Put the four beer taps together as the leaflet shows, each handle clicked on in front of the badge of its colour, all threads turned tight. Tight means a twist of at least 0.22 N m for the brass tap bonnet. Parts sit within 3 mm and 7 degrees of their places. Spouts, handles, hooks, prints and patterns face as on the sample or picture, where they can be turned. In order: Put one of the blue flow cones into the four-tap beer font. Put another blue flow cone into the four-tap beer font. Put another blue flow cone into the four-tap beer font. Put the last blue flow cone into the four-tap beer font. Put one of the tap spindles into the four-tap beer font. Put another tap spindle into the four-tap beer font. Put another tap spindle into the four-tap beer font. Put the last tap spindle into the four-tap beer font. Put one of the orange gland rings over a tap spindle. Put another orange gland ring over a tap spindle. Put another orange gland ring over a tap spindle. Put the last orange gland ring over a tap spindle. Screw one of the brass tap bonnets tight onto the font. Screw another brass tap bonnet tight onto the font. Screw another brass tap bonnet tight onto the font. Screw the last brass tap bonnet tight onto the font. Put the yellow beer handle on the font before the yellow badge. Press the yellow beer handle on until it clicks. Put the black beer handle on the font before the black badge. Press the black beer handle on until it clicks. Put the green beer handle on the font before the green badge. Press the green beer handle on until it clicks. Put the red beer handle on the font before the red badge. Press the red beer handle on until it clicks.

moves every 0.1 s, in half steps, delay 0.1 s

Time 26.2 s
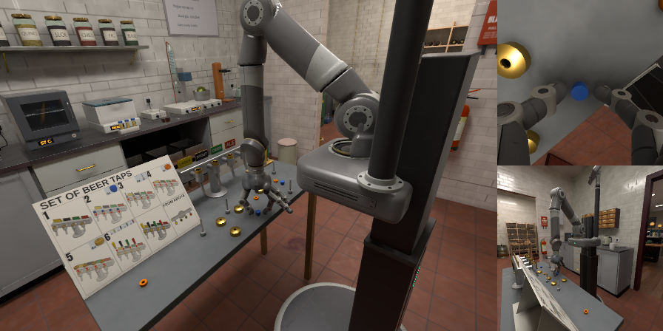C525 R503642448500600500600500497032t500471676i530625657m500527678r470625657e512475443

hold
Rt500508500m500495500
Rt500510500
Rt500505500m500495500
Rt500505500m500494500
Rt500503500m500495500
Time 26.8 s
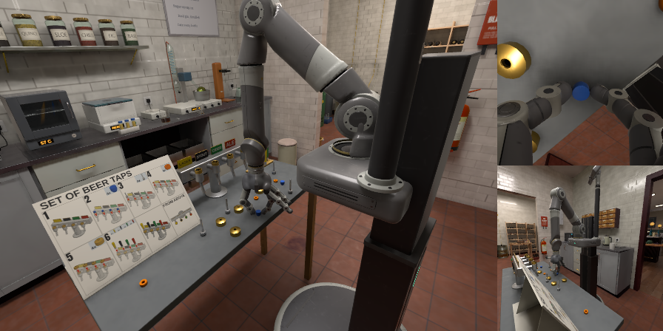C525 R503642448500600500600500497021t500478676i530625657m500523678r470625657e512475442

Rt500501500m500498499
Rt500504498i500496503m500494497r500496503
Rt500505498i500493506m500491496r500493506
R500492500i500493506r500493506
R498480502t500506498i500492506r500492506
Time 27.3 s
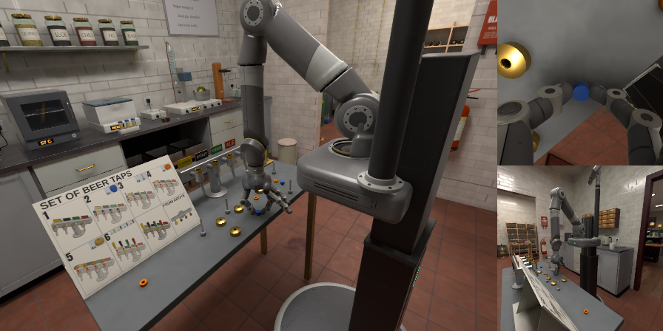C525 R503642448500600500600500497018t500479676i530621659m500520678r470621660e512475442

R492462508i500492506r500492506
R479440515i500492506r500492506
R467424522i500492505r500492505
R456418527i500492505r500492505
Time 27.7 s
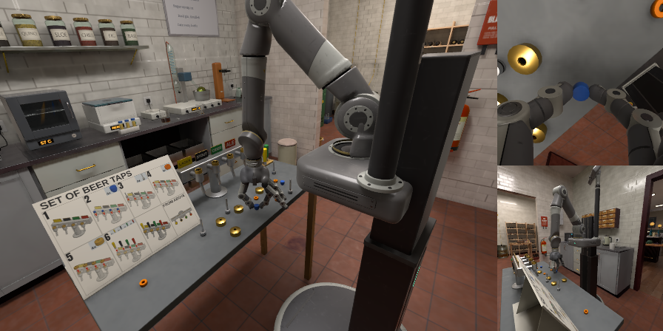C525 R500634449500600500600500497017t500480676i530612667m500520678r470612667e518468439

R452418531i500492505r500492505
R452416533i500492505r500492505e545466479
R452414531i500492504r500492504
R456412529
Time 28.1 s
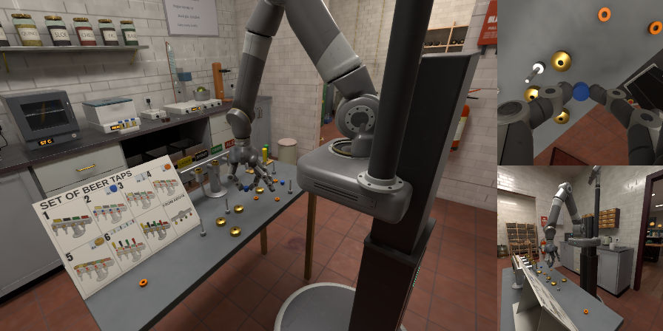C525 R490615456500600500600500497017t500480676i530603673m500520678r470603673e529458431

R454414527500498498500
R450420531i500497501r500497501
R439430540
R431446548
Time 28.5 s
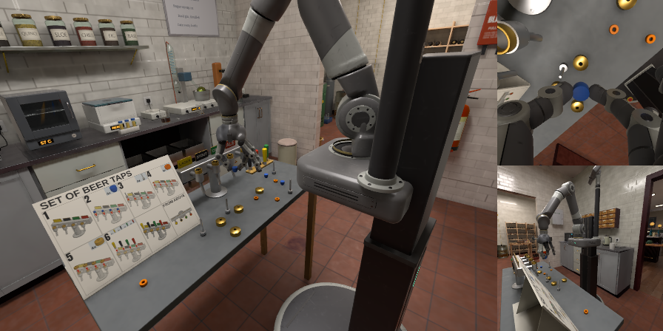C525 R480596462500600500600500498017t500480675i530597675m500520678r470597675e536453428

R429464552
R431482550
R446496539500498502500
R464508526
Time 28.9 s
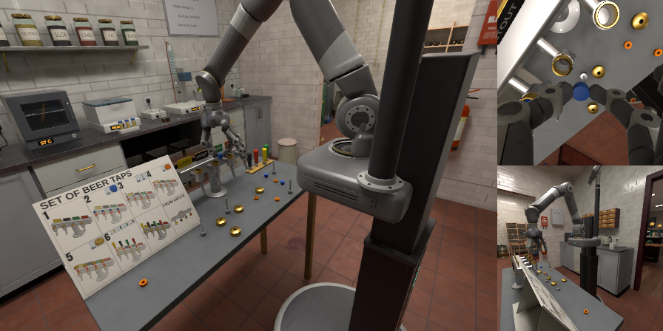C525 R465587473501600500600499498017t500480675i530595676m500520678r470595676e530457431

R483510513
R494504506
hold
hold
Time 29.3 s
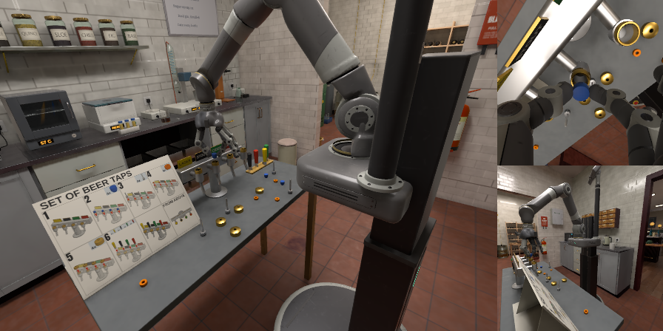C525 R460588477500600500600500499017t500480675i530595676m500520678r470595676e526460434

hold
R500510498
R500518498
R500518498
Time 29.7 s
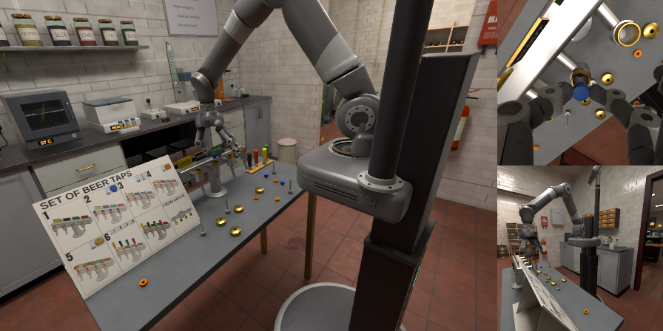C525 R460589477500600500600500499017t500480675i530595676m500520678r470595676e526460434

R500514500
R502512500
R502512500
hold
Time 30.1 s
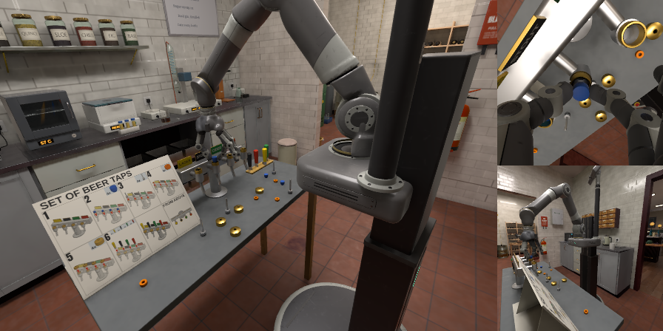C525 R460592477500600500600500499017t500480675i530595676m500520678r470595676e524462434

hold
hold
R500500500t500504499m500494499
R500502500t500501500m500498500
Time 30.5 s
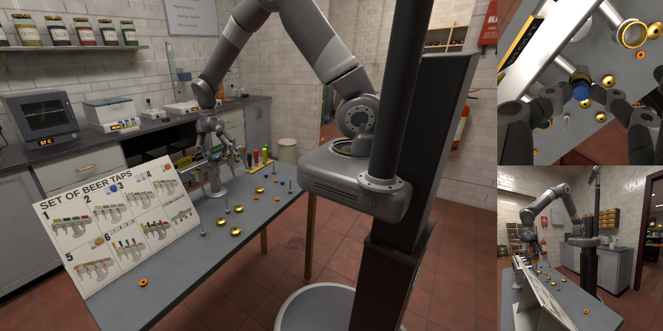C525 R460593477500600500600500499017t500480676i530595676m500520678r470595676e524462435

Rt500499500m500501500
R500498500t500498500m500502499
Rt500496500m500503499
Rt500495500m500504500
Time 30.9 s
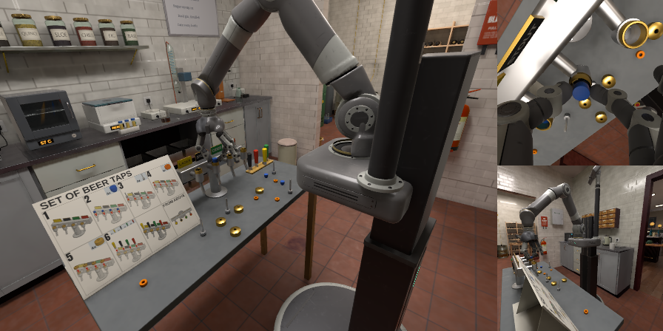C525 R460593477500600500600500499021t500478676i530595676m500522678r470595676e524462435

Rt500494500i500514493m500505500r500514493
Rt500495500i500517491m500503500r500517491
Ri500517490m500502500r500517490
Ri500515489r500515489
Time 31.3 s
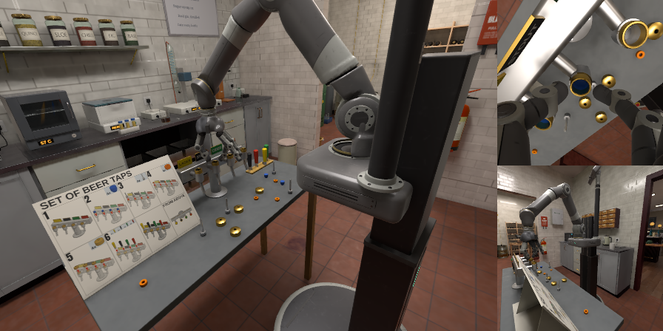C525 R460593477500600500600500499031t500472676i530608669m500527678r470608669e524462435

R502498500t500499500i500513490r500513490
R518490503i500510492r500510492
R538480506i500506495r500506495
R565486512500498500500e546476505
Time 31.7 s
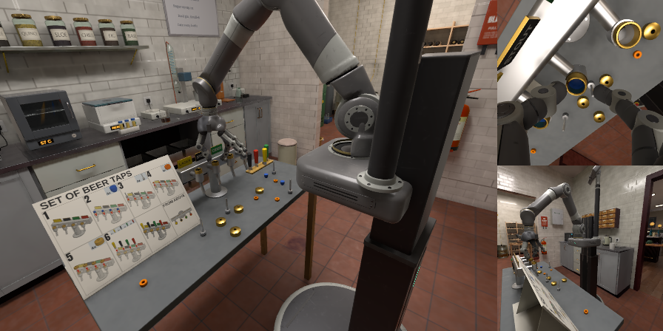C525 R462592477500600500600500499032t500471676i530622659m500527678r470622659e525461434

R587500517500494500500
R595512524498490500500
R593520524498486498500
R588530529500484498500
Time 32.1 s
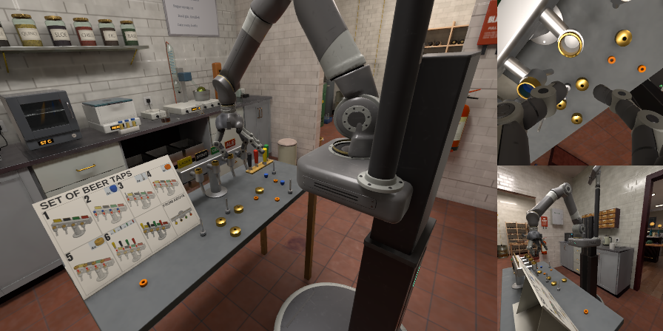C525 R481592481499600500600501505032t500471676i530624657m500527678r470624657e536456435

R584538535500482500500
R578546541500482500500
R571552544500484498500
R567554544500484498500
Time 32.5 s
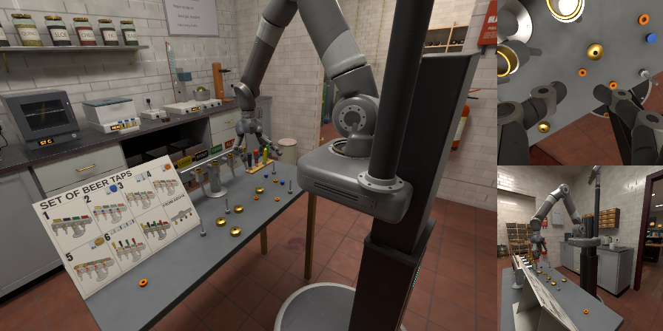C525 R499602490500600500598500519032t500471676i530624657m500527678r470624657e541455441

R567556546500484500500
R569556544502484500500
R572556540502484500500
R572554536500484500500
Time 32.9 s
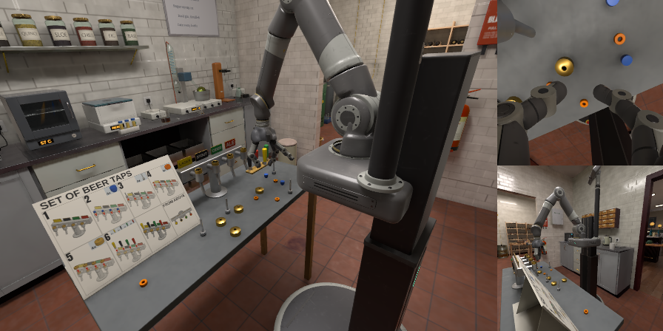C525 R515614499500600500595500531032t500471676i530624657m500527678r470624657e541460453

R574552535500486500500
R568548532502490500500
R557542523502494500500
R539534516
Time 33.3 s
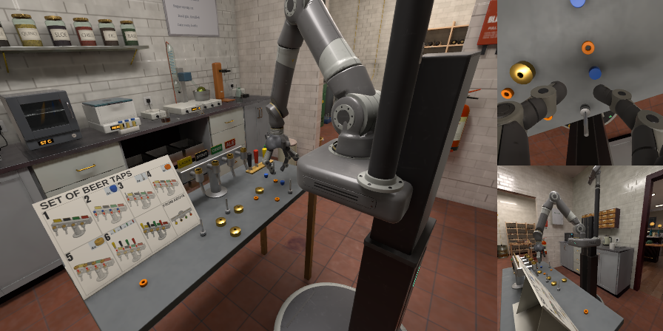C525 R530626507500600500592501540032t500471676i530624657m500527678r470624657e546467466

R523526509e512516527
R512514505
hold
hold
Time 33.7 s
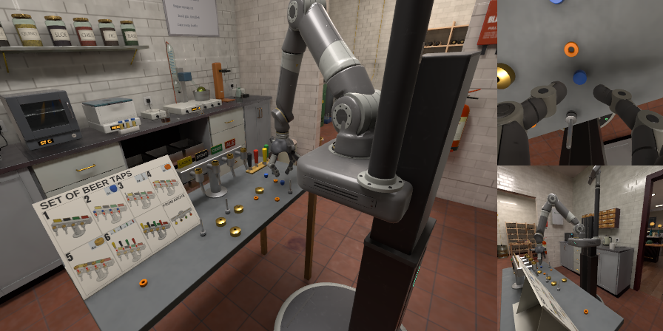C525 R535631509500600500591500541032t500471676i530624657m500527678r470624657e550470473

hold
hold
R500518498
R500538498
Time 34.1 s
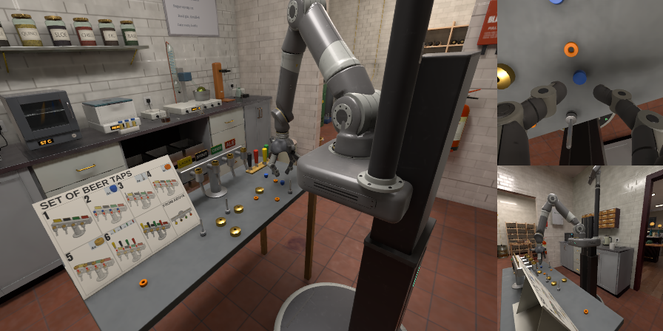C525 R535631509500600500591500541032t500471676i530624657m500527678r470624657e550470473

R500544500
R500538500
R500530498
R500522498
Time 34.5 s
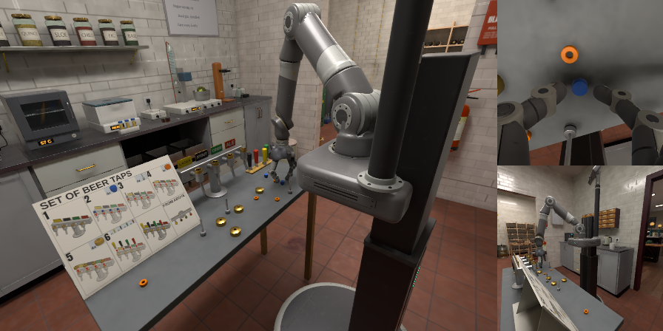C525 R535640508500600500591500541032t500471676i530624657m500527678r470624657e547477478

R500512500
R500504500
hold
hold
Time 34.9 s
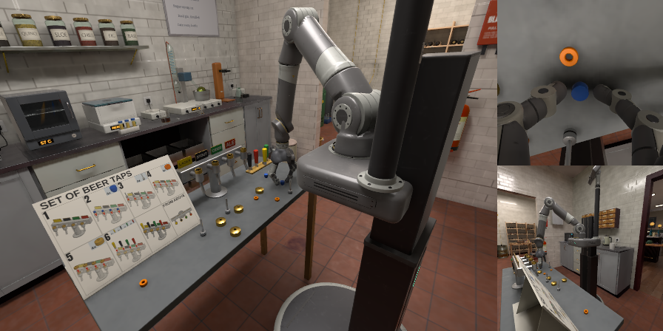C525 R535642508500600500591500540032t500471676i530624657m500527678r470624657e546479480

Rt500509500m500492500
Rt500502500m500498500
Rt500505498i500496504m500493498r500496504
Rt500505500i500501500m500496500r500501500
hold
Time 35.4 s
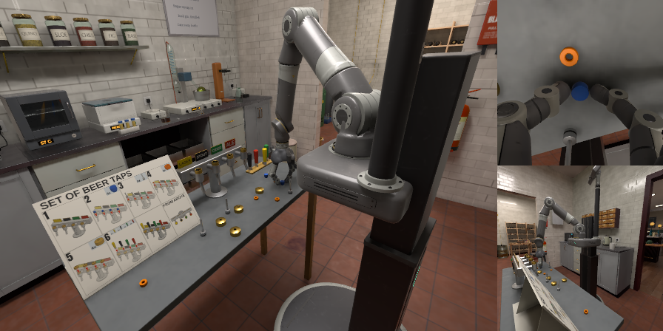C525 R535642508500600500591500540024t500475676i530624658m500523677r470624658e546479480

Rt500503501
Rt500500499i500500499m500498499
Rt500502498i500497502m500493497r500497502
R500492500t500503498i500493506m500492497r500492506
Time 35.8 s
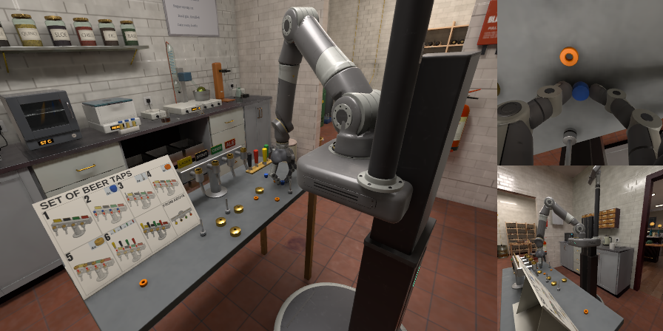C525 R535642508500600500591500540019t500478676i530623658m500521678r470624658e546479480

R496478500t500505499i500492506m500492498r500490508
R486458497t500505499i500494505r500493505
R468436492i500495504r500497502
R451422487500504498500t500505498i500498502r500499501
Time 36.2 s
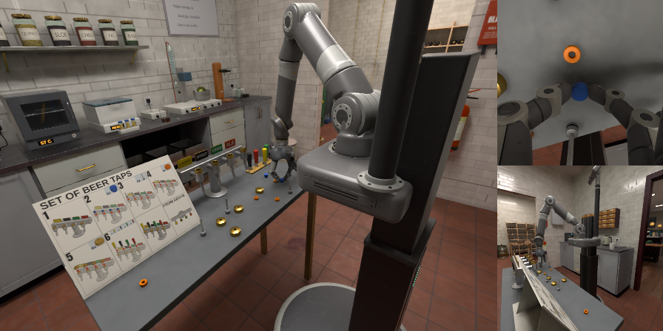C525 R533637508500600500591500540018t500478675i530611668m500519677r470610669e547475476

R435418482498512498500m500492497r500501499
R429420480498518500500e486458431
R429422478500520500500i500497502e492462433
R433420478500522500500t500505499i500496502r500497502e492464433
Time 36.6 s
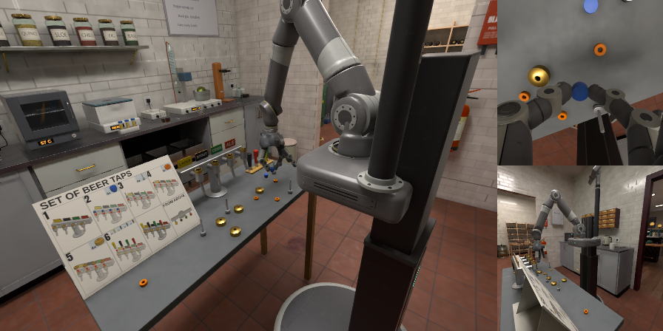C525 R520619504500600500594500533017t500478675i530609670m500519677r470607670e543464461

R433418476500520500500r500495503
R431420476498520500500
R429424478498520500500i500496502
R421432481500520500500i500495503r500498501
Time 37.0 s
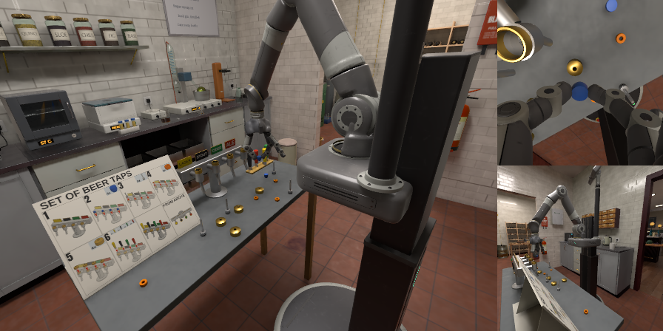C525 R505601499500600500599500517017t500478676i530604672m500519677r470604673e542457446

R411444483500520500500
R407460486498518500500
R410476491498512500500r500498501
R428492494500506500500
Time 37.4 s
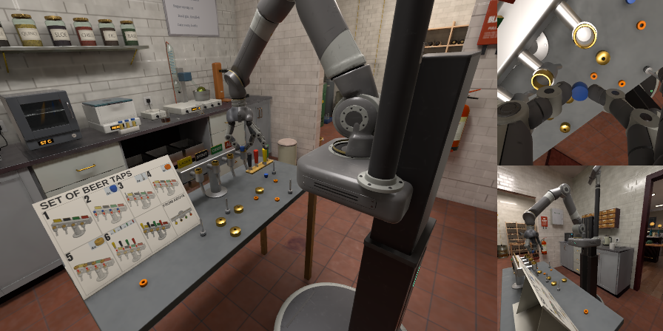C525 R486588495500600500600500502017t500478676i530600675m500519677r470602673e538456440

R452506495
R474508498
Rr500498501
R500500500
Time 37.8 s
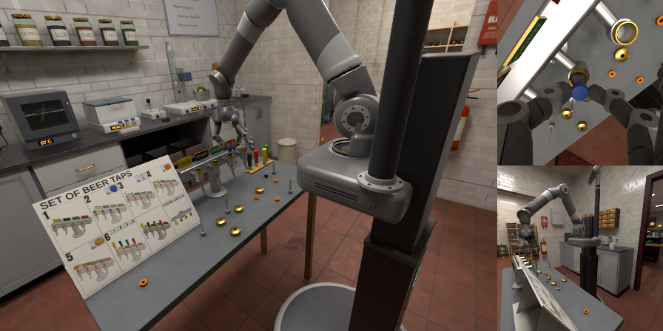C525 R474588494501600500600499499017t500478676i530599675m500519677r470601674e531459440

hold
hold
R500510500
R502516500
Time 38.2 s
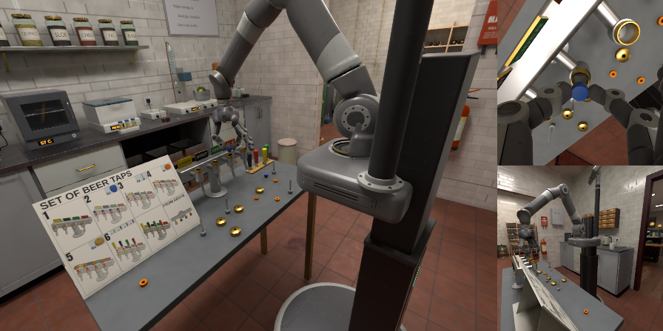C525 R474588494500600500600500499017t500478676i530599675m500519677r470599675e531459440

R502516500
R500514500
R500514500
R500512500
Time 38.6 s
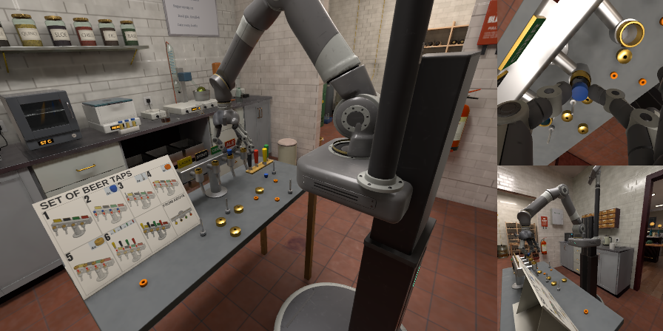C525 R474592494500600500600500499017t500478676i530599675m500519677r470599675e530461441

hold
hold
hold
R500502500t500503499m500496499
Rt500499500m500499500
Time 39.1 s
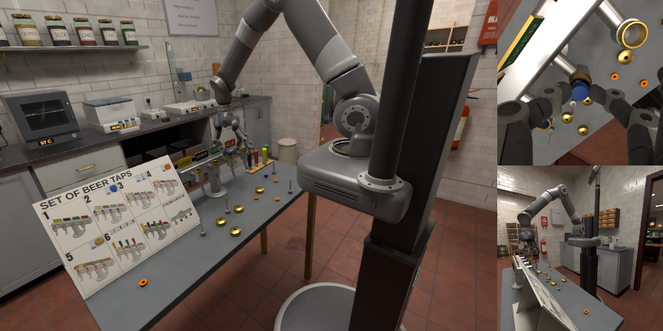C525 R474593494500600500600500499017t500478676i530599675m500519677r470599675e529461441

Rt500498500m500502500
R502498500t500497500m500503500
Rt500496500m500504500
Rt500495500i500507496m500505500r500507496
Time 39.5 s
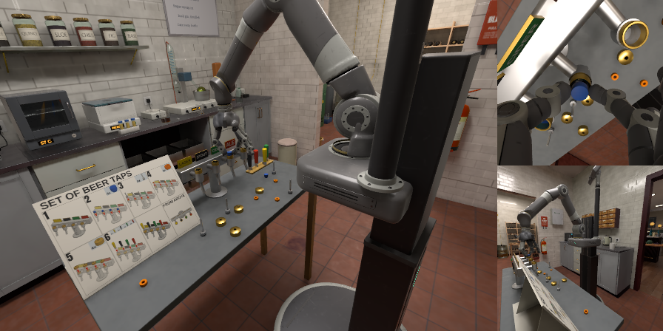C525 R474593494500600500600500499021t500476676i530599675m500521678r470599675e529461442

Ri500514491r500515491
Rt500497500i500519487m500503500r500516490
R502496502i500517487m500502500r500514490
R509482513i500512490r500509492
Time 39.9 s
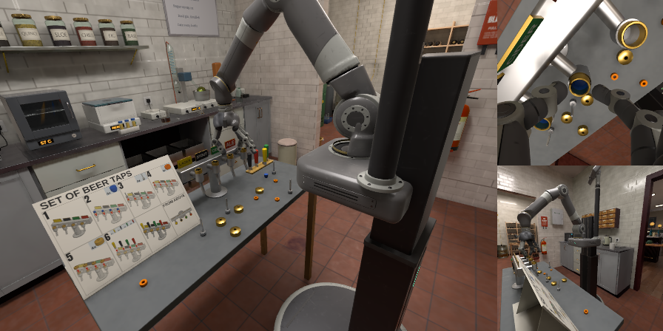C525 R475593494500600500600500499030t500472676i530611668m500526678r470612668e529461441

R520466527i500507494r500509492
R539466550500502500500i500504497r500507494
R556478570500504500500
R561490578500506500500i500501499e526502536
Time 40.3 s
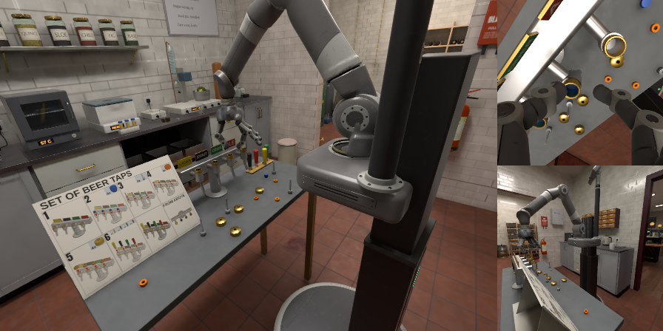C525 R479588500500600500600500498032t500471676i530623658m500527678r470622659e533459442

R563500580500506500500e522506539
R566518572500506500500
R568534564500508500500
R567548552500508500500
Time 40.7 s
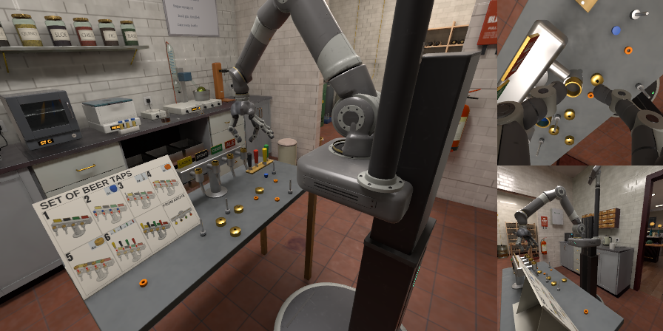C525 R494588517500600500600500494032t500471676i530624657m500527678r470624657e537461450

R568560542500508500500
R562574532502508500500
R551582523502508500500
R539590516500508500500
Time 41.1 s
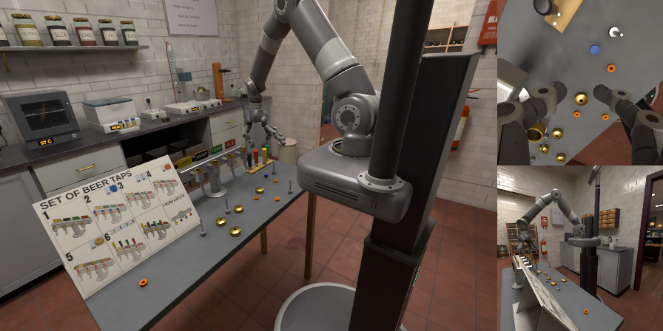C525 R508601527500600500599500488032t500471676i530624657m500527678r470624657e538466460

R529594512500508500500
R520588507502506500500
R512576503
R504554500e496530528
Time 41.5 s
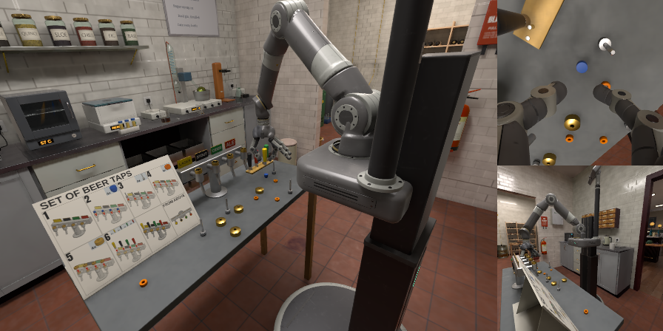C525 R515622530500600499598500482032t500471676i530624657m500527678r470624657e535476471

R500536500
R500516500
R500504498
hold
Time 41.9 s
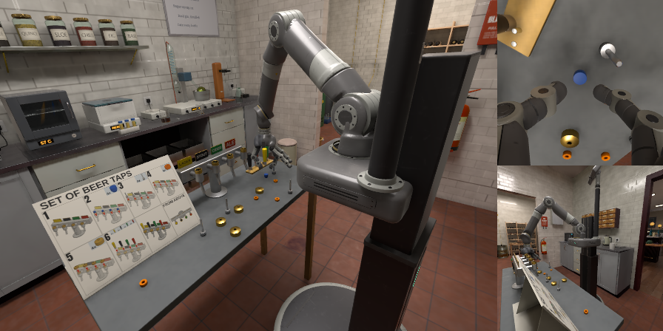C525 R516631530500600500598500482032t500471676i530624657m500527678r470624657e534481476

hold
R500520500
R500538500
R500542500
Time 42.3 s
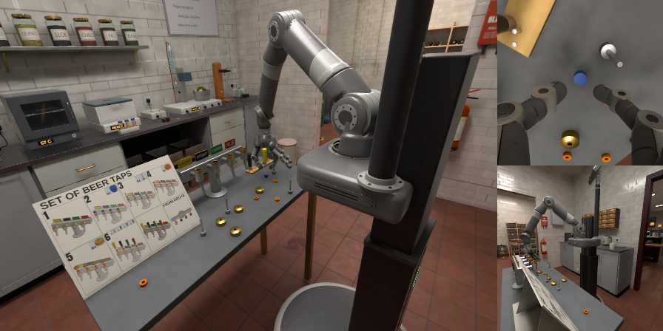C525 R516632530500600500598500482032t500471676i530624657m500527678r470624657e534482476

R502538500
R502530500
R500522500
hold
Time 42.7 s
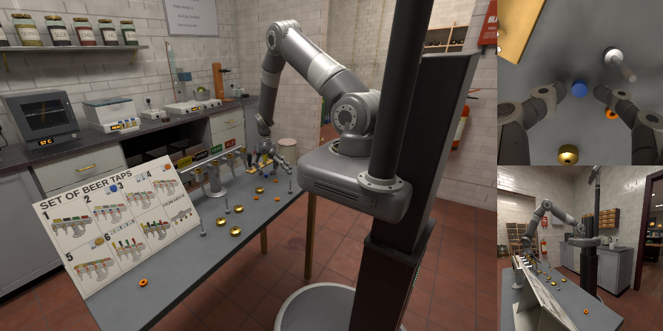C525 R516641530500600500598500482032t500471676i530624657m500527678r470624657e532488480

R500502498
hold
hold
Rt500504500m500496500
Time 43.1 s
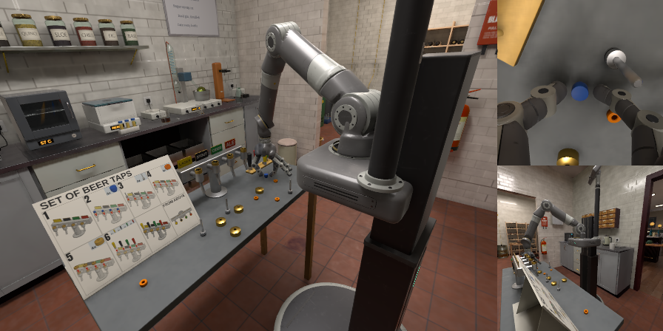C525 R516642530500600500598500482032t500471676i530624657m500527678r470624657e532489481

Rt500505500m500490500
Rt500505500
Rt500505500m500495500
Rt500505500m500497500
Rt500502499i500500501m500497499
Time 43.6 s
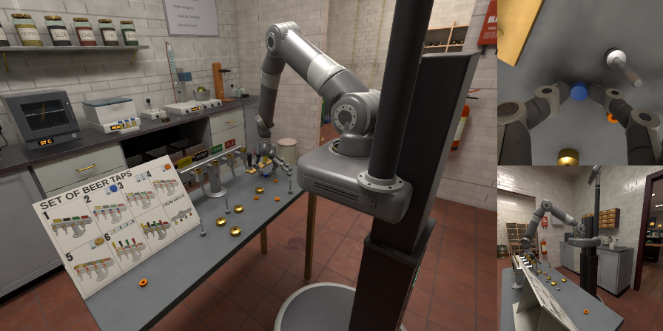C525 R516642530500600500598500482020t500476676i530624657m500519678r470624657e532489481

Rt500504498i500496503m500492497r500495504
Rt500504498i500493506m500490496r500493506
R500498500t500505498i500493506m500490496r500493506
R500486500i500492506m500491497r500492506
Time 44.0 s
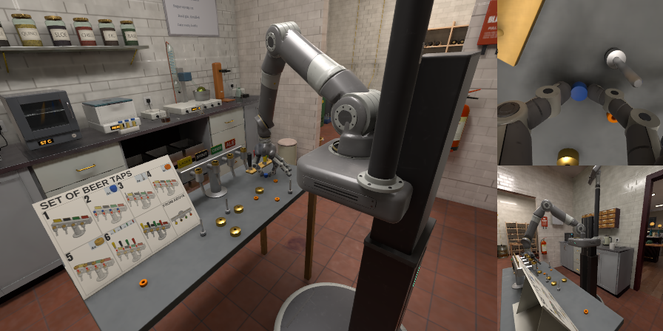C525 R516642530500600500598500482018t500477675i530621660m500518678r470621660e532489481

R500470500i500492506r500492506
R496444494i500492506r500492506
R493418490i500492505r500492505
R489404481500496500500i500492505r500492505
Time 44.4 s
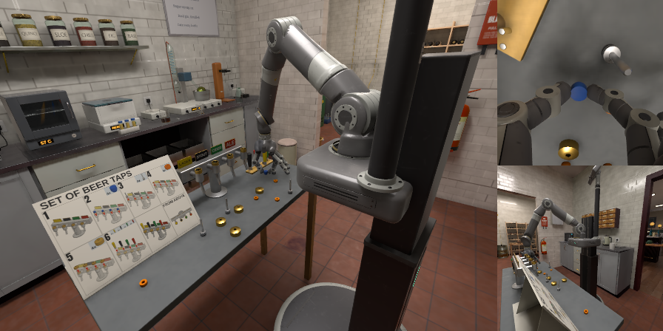C525 R516635530500600500598500482017t500477675i530612667m500518678r470612667e533484477

R485402475498492500500i500492505r500492505e519436445
R478402473498490498500i500492505r500492505e521440443
R472402472500490498500i500492504e518446441
R468404470498490500500e516452441
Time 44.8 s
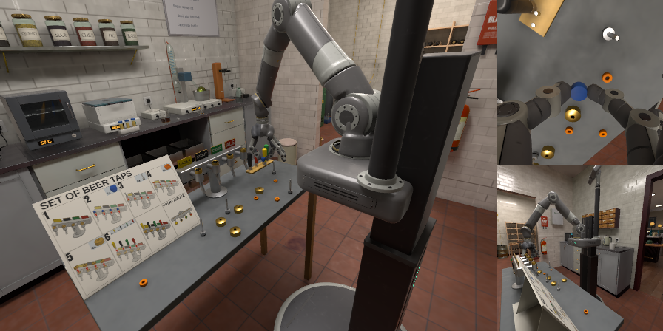C525 R512613525500600500599500487017t500477675i530603673m500518678r470603673e537470465

R462408470498488500500e515460445
R450414471498488500500i500497501
R440424472498490500500
R432450470500492498500
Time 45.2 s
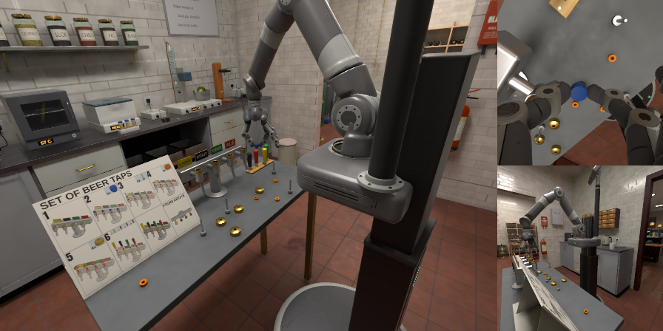C525 R504593518500600500600500495017t500477675i530597675m500518678r470599675e541460452

R432480470
R449504477498498500500
R473516488
R490514495
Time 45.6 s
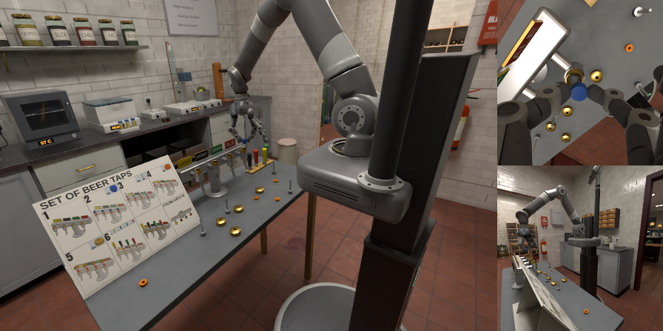C525 R490587512501600500600499499017t500477675i530595676m500518678r470599675e537459447

hold
hold
R500500500
hold
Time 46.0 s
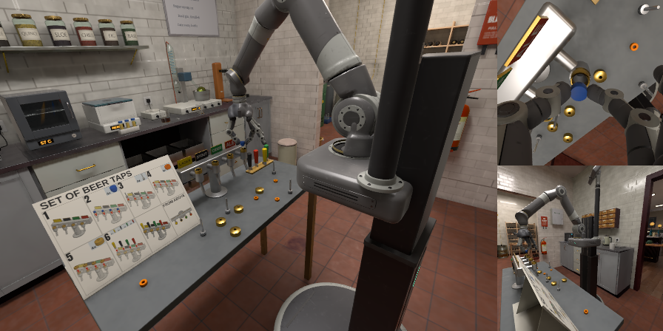C525 R489588511500600500600500499017t500477675i530595676m500518678r470599675e536460448

R502508500
R504514500
R502516502
R500512502
R500510500
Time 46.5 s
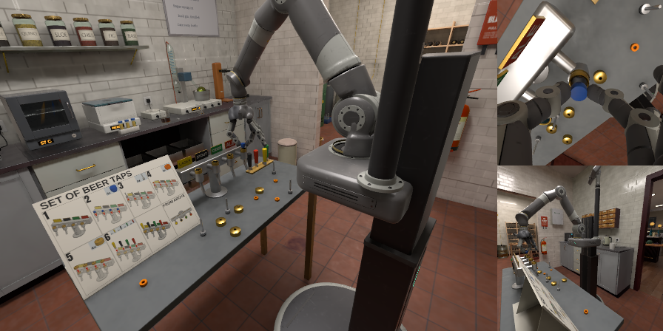C525 R489591511500600500600500499017t500477675i530595676m500518678r470599675e535461449

R500510498
R500508500
hold
hold
